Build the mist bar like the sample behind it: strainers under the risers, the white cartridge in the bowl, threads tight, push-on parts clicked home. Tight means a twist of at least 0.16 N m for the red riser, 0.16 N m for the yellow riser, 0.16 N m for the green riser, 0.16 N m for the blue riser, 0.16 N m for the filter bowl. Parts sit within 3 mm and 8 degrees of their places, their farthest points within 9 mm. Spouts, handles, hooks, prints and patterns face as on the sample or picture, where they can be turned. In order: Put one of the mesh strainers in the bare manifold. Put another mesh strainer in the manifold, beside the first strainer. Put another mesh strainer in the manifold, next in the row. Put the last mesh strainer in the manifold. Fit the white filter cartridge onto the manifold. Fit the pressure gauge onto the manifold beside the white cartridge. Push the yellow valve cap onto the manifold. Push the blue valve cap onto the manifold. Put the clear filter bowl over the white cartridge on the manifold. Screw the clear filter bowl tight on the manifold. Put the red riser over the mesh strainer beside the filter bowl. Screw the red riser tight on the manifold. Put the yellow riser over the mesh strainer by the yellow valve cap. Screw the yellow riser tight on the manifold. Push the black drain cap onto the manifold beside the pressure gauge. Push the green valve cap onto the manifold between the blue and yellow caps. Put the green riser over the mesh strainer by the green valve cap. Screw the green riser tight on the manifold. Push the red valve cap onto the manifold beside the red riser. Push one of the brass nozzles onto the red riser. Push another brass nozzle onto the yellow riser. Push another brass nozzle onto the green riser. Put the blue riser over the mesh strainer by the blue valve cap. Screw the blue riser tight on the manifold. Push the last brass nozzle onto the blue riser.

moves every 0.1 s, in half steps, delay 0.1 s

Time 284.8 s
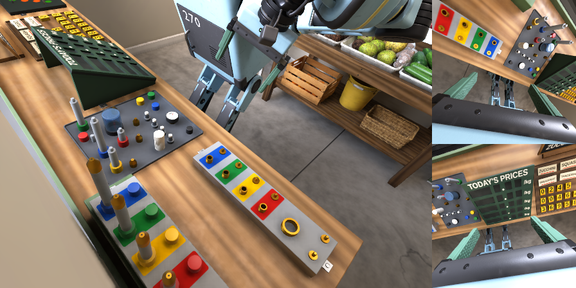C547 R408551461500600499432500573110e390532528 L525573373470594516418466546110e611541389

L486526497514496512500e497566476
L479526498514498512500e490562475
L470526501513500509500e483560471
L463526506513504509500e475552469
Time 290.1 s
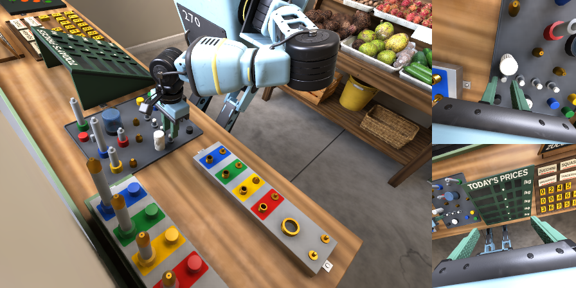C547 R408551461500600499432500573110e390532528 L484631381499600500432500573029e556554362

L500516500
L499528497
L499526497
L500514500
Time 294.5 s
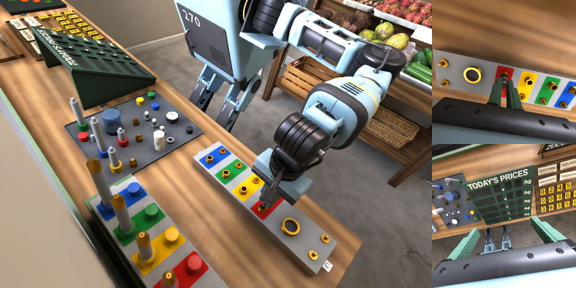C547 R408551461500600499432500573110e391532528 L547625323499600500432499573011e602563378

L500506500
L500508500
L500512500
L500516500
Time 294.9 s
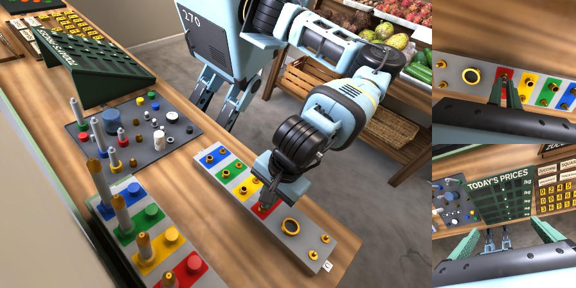C547 R408551461500600499432500573110e390532528 L547626323499600500432499573011e602563377

L500516500
L500514500
L500510500
L500506500
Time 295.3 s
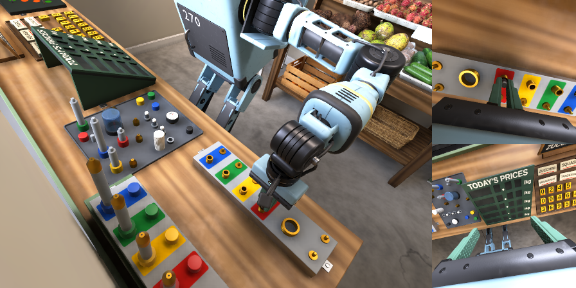C547 R408551461500600499432500573110e390532528 L547629323499600500432499573011e602564377

hold
hold
L500500500500500500511
hold
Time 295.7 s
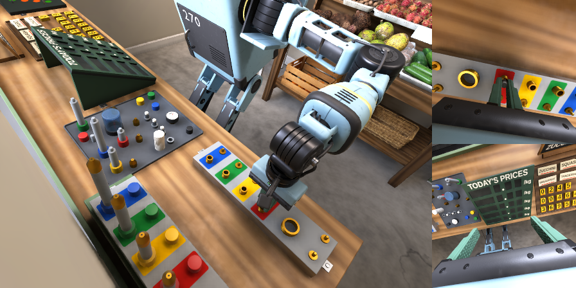C547 R408551461500600499432500573110e391532528 L547630323499600500432499573020e602564377

hold
hold
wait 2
L500488500
L499472502
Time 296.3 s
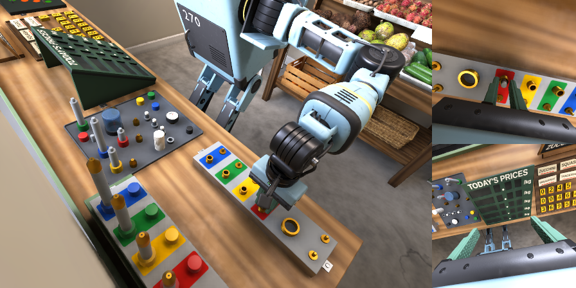C547 R408551461500600499432500573110e390532528 L547629323499600500432499573022e602564377

L487450512500494500500
L473438527500488500506
L450442544500482500500
L433458560500476500500
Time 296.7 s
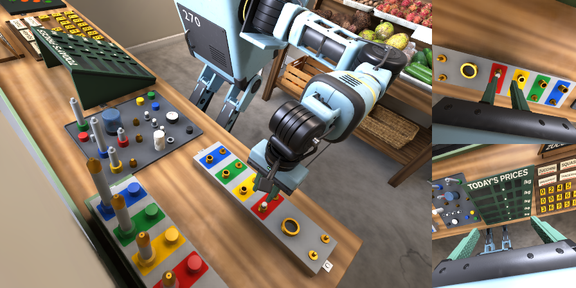C547 R408551461500600499432500573110e391532528 L541617329499600499426499567028e602563377

L424474569501470498500
L422486573501470498500
L420494573502470501500
L420498573502468501500e461484475
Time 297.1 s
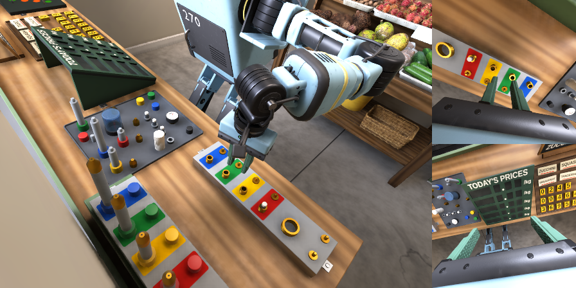C547 R408551461500600499432500573110e391532528 L527614342500600499415500552028e598561375

L420502573502468501500e450482474
L421504572500468500500e444482473
L422508573500468500500e441482474
L422508573501470503500e431482476
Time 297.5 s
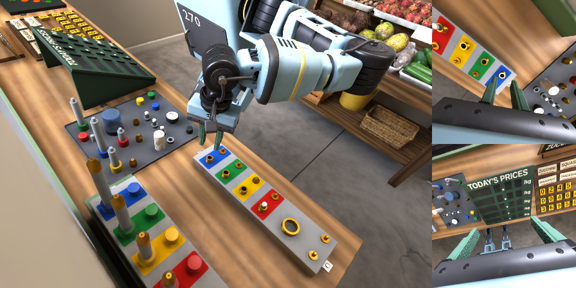C547 R408551461500600499432500573110e391532528 L508614360500600500404500528028e584557368

L422512573501470503500
L422514573502468501500
L421518572500468500500
L423526571500470500500e404496487
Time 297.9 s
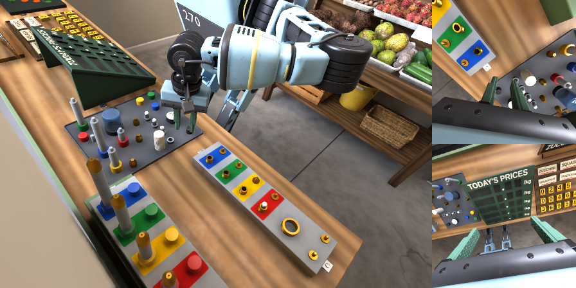C547 R408551461499600499432500573110e391532528 L493617373500600500400500508028e572555364

L428536566502472501500e407498493
L436546559502474501500
L457546541499482502500
L481542519
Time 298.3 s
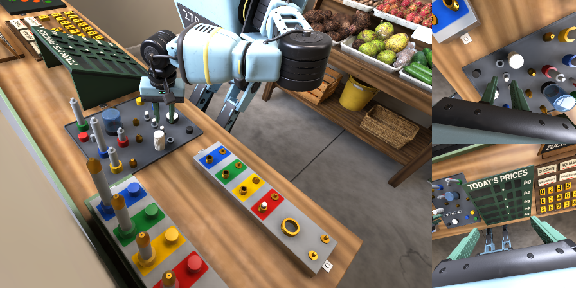C547 R408551461500600499432500573110e391532528 L478626388500600500401500488028e549556362

L493526505
L500516500
L500508500
L500506500
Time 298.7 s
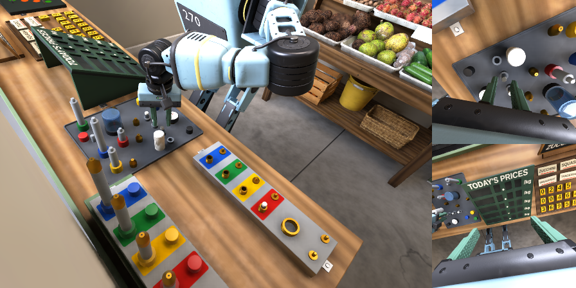C547 R408551461500600499432500573110e391532528 L477630388500600500401500487028e547558362

hold
hold
hold
L500516500
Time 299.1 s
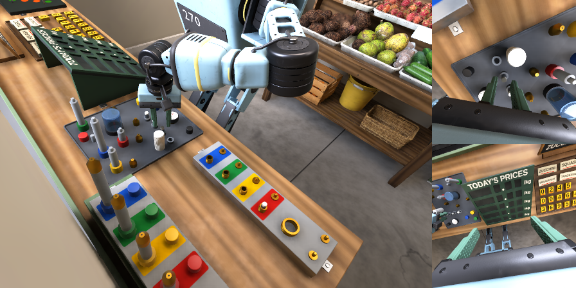C547 R408551461500600499432500573110e391532528 L477631388500600500401500487028e547558362

L500530500
L500528500
L500514500
hold
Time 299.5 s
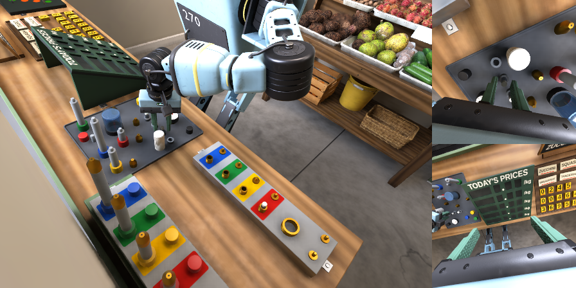C547 R408551461500600499432500573110e391532528 L477636388500600500401500487028e546561362

L500502500
L500502500500498500482
hold
hold
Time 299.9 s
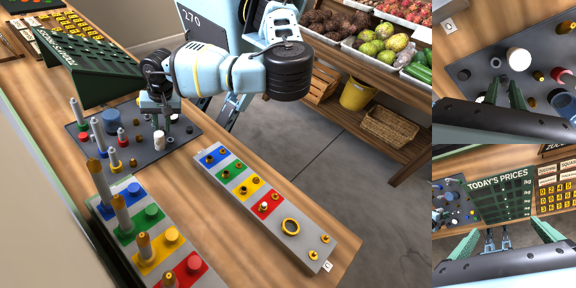C547 R408551461500600499432500573110e391532528 L477636388500600500401500486011e546561362

hold
L500498500500500500497
hold
hold
hold
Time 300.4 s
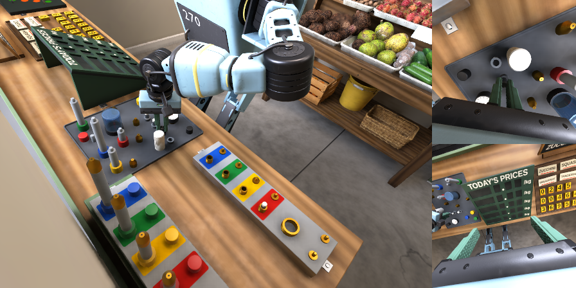C547 R408551461500600499432500573110e391532528 L477636388500600500401500486011e546561362

L500488500
L504472497500502500500e507482499
L526460489500504500500e537476499
L552454477500508500500e568478499
